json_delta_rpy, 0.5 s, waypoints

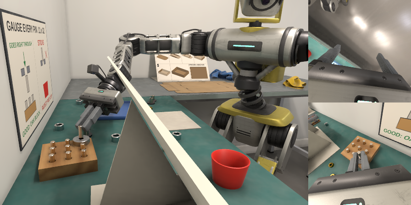R 629 -173 875, 80 32 -50, 36 -93 0, 10. L 303 463 960, 0 0 -100, 0 100 0, 110. Base. Camera 882 324 1096, -69 -67 -28, -70 71 3

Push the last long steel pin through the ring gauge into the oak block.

{"right": {"position": {"x": 0.6, "y": 1.2, "z": -10.6}, "grip": 0.00}, "base": {"forward": -0.3, "left": 0.0, "turn_left": 0.0}}
